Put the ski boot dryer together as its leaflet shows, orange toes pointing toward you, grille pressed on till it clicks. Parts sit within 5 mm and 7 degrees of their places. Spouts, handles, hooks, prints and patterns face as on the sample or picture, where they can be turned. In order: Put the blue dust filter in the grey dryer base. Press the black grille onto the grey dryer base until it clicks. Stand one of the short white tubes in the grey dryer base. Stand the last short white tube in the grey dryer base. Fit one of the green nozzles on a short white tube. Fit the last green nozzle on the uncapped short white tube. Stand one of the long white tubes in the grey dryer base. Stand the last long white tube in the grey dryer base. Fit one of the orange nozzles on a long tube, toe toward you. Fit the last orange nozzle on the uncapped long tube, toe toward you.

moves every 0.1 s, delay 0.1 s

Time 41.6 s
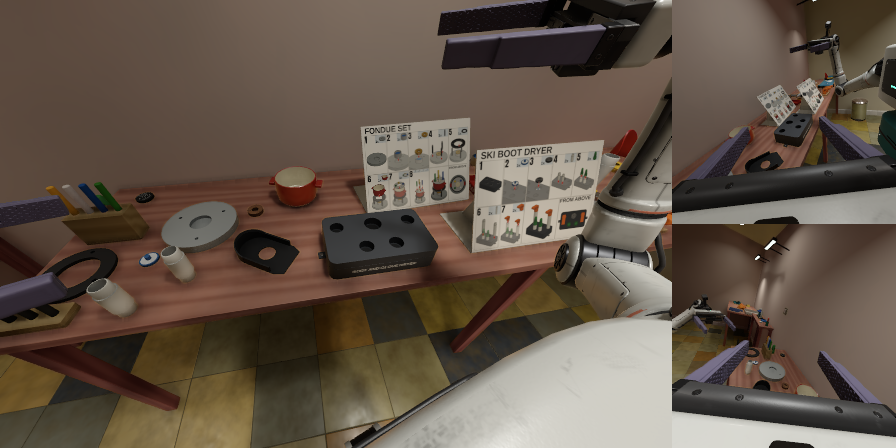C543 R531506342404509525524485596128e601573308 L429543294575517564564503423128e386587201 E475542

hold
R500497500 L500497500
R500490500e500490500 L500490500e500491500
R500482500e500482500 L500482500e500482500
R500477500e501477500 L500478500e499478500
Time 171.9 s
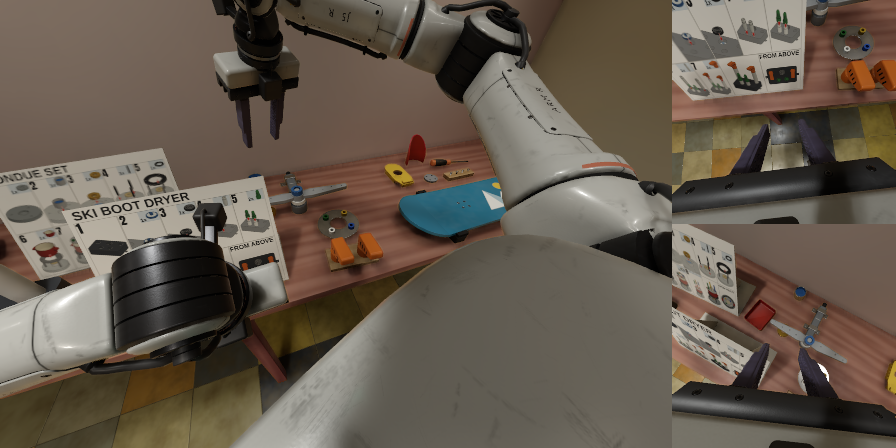C545 R457559379474591531577500564055e550516344 L463598299484591539593500537054e406548247 E458545

B500500427
B500500429
B500499435
B500499444
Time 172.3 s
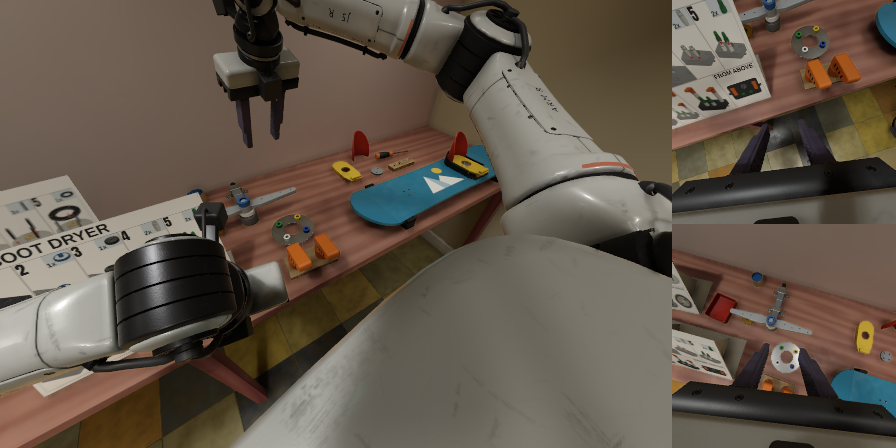C545 R457559379473591531577500564055e550516344 L463598299484591539593500538054e406548247 E458545

B500500454
L499500499 B500501465
R498500499 B500500478
B500500491
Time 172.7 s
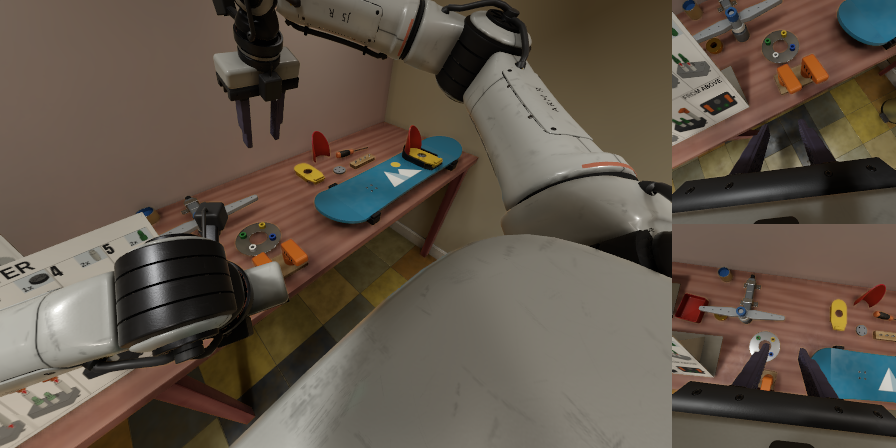C545 R457559379473591531577500564055e547516345 L463598299484591539593500537054e405548245 E458545

R498500500500499500500 L499500500
hold
hold
R501500500
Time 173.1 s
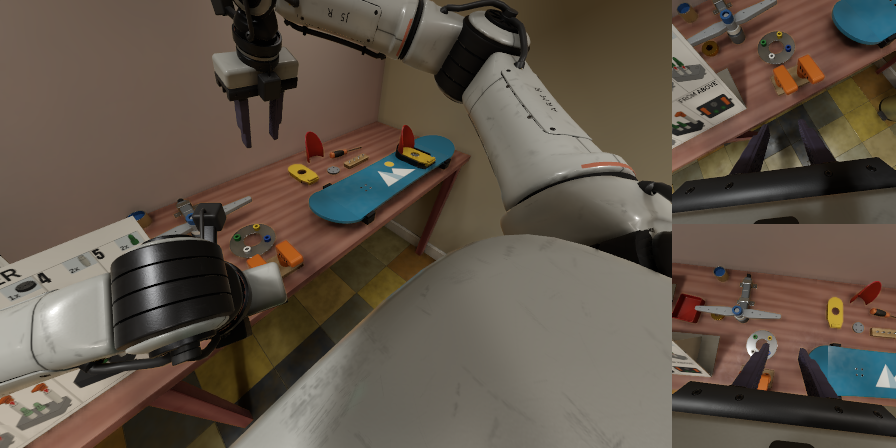C545 R456559379473591531576500565055e546516345 L463598299484591539593500537054e405548244 E458545

hold
hold
hold
E508500
E530500
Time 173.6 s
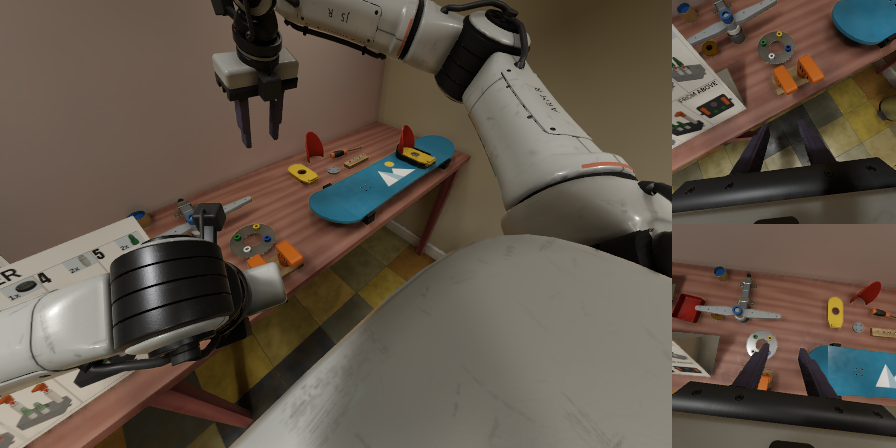C545 R457559379473591531576500565055e547516345 L463598299484591539593500537054e405548244 E458545

E562500
E595500
E621500
E633500
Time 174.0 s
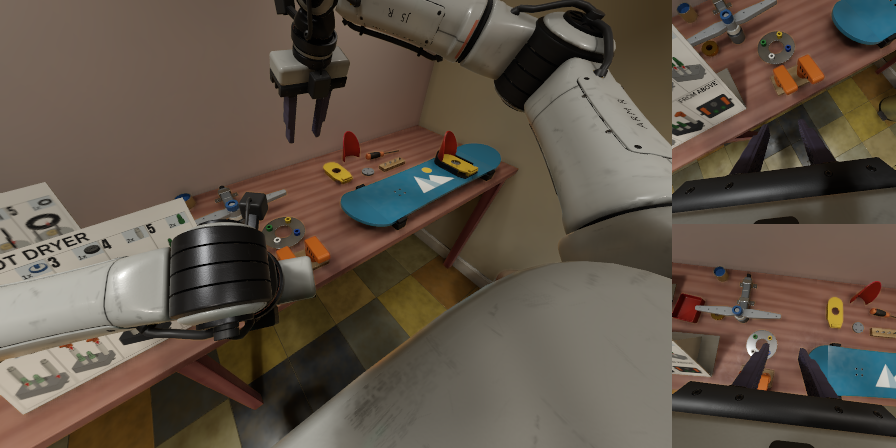C545 R499559385483591537591500541055e576516328 L482598307496591542599500510054e411548271 E474545

E629500
E611500
E580500
hold
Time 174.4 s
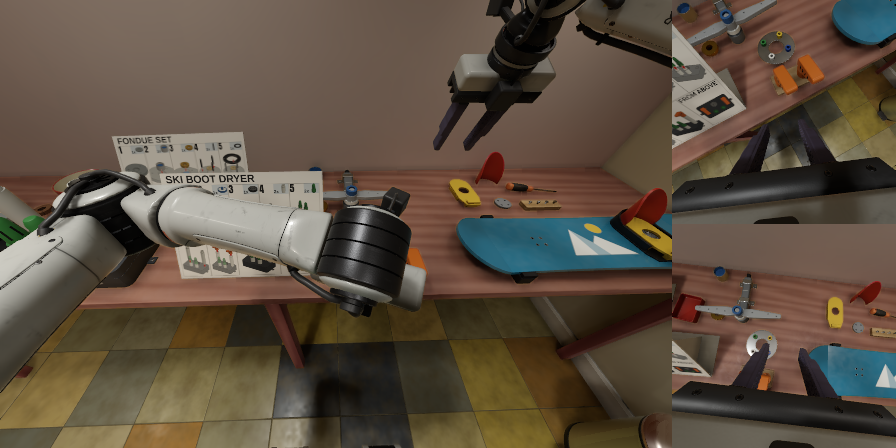C545 R577559364505591541599500488055e613516276 L522598306518591538591500458054e443548311 E505545

hold
hold
hold
hold
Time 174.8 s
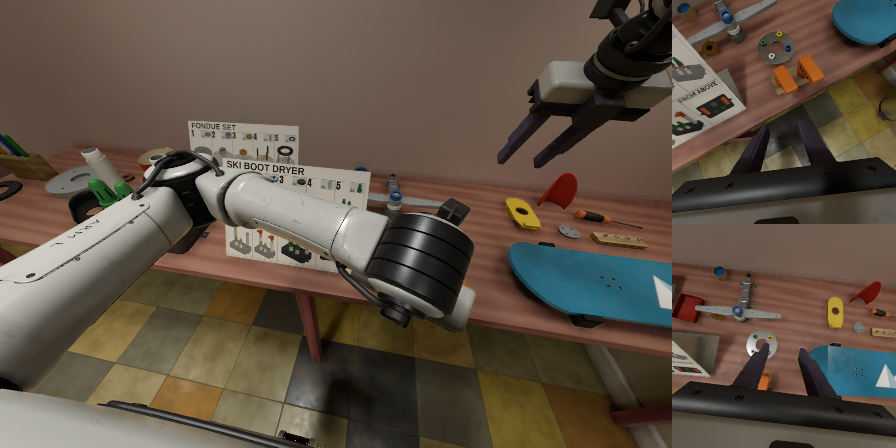C545 R590559355509591540597500477055e617516263 L530598303522591536585500448054e451548317 E511545

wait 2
L507501511500498500500
L515503523500496500500
L523505533500493500500
L528506540500490500500
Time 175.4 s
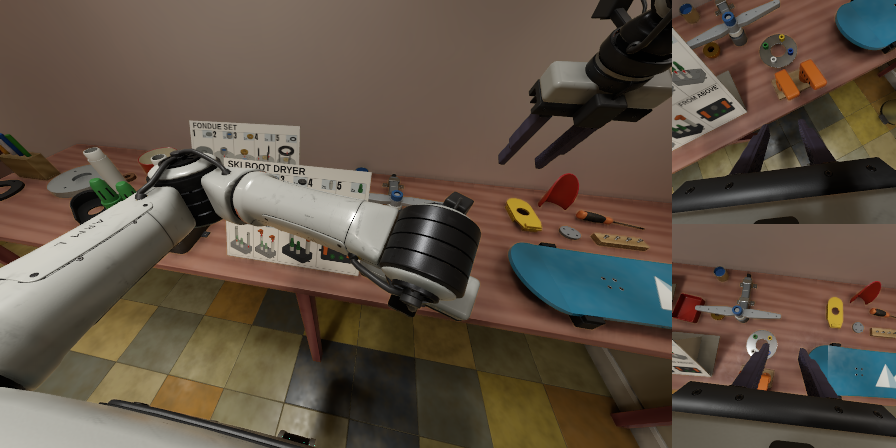C545 R590559355509591540597500477055e617516263 L534599310520591537588500452054e454548316 E511545

L529507544500489500500
L529509544501489499500
L528512543501489499500
L526515539501490499500
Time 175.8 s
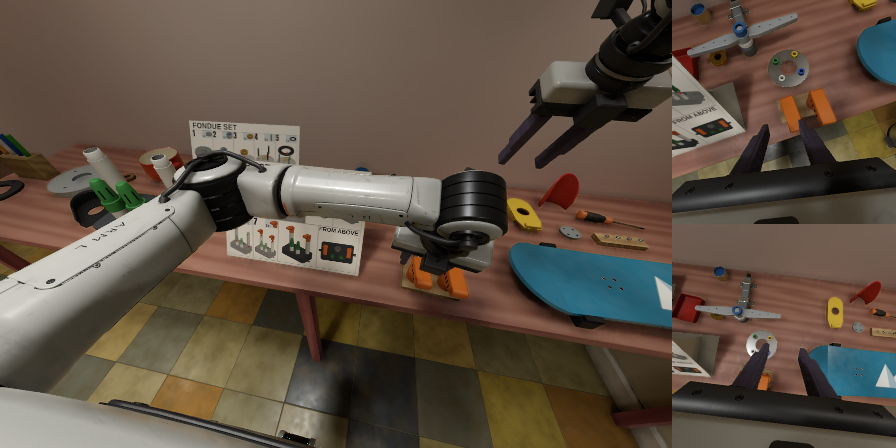C545 R590559355509591540597500477055e617516263 L547603329513591539595500467054e466548313 E511545

L518517528501493499500
L510515516501496499500
L505509507
hold
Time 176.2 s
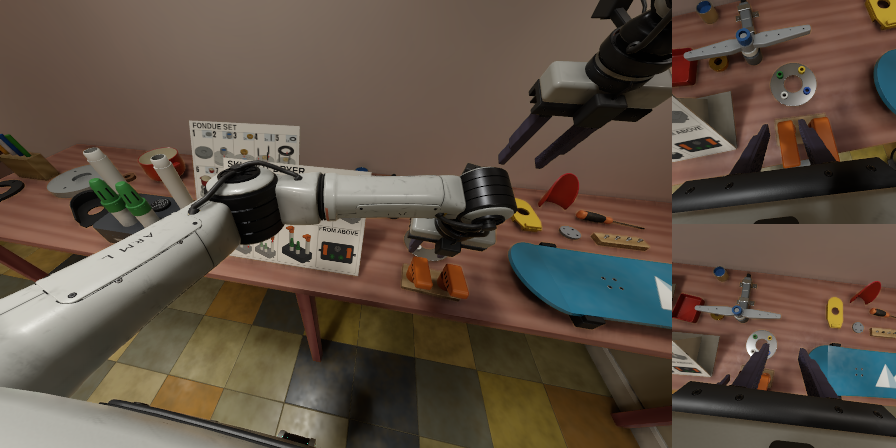C545 R590559355509591540597500477055e617516263 L554609339509591541597500477054e472550310 E511545

hold
hold
L499509499500499500500
L499519499500498500500
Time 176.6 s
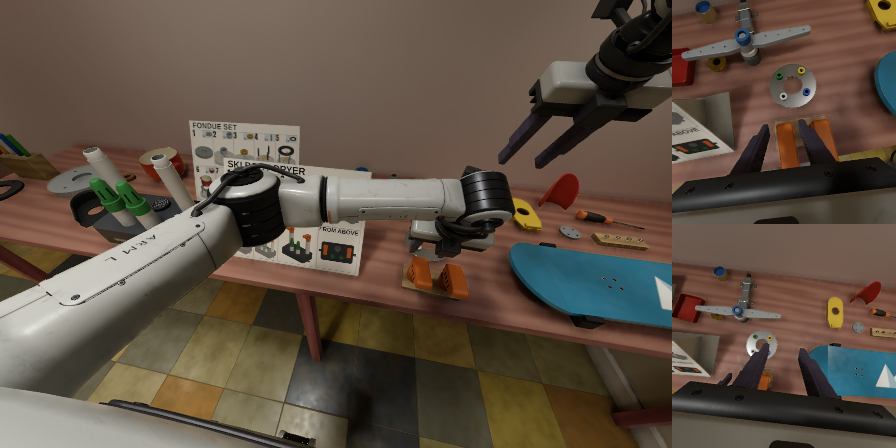C545 R590559355509591540597500478055e617516263 L554610339510591541597500477054e472551310 E511545

L500528499500498500500
L500533499500498500500
L500527500
L500518500
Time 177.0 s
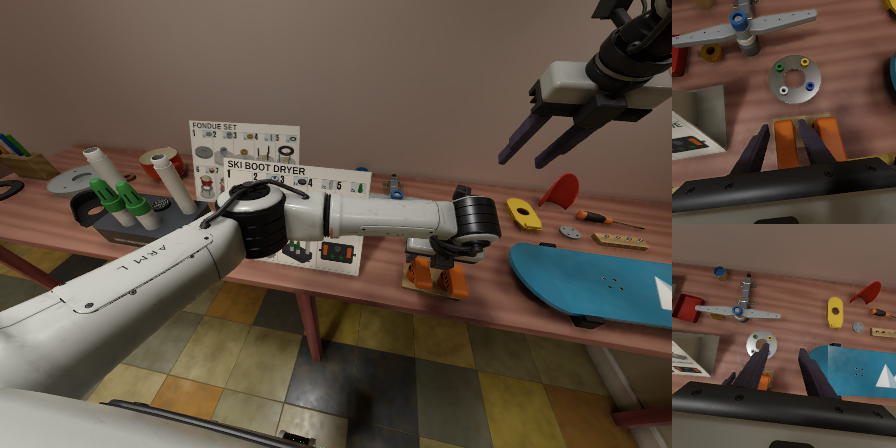C545 R590559355509591540597500477055e617516263 L553623339508591541598500480054e473557308 E511545

L500509500
hold
hold
L500499500500500500466
hold
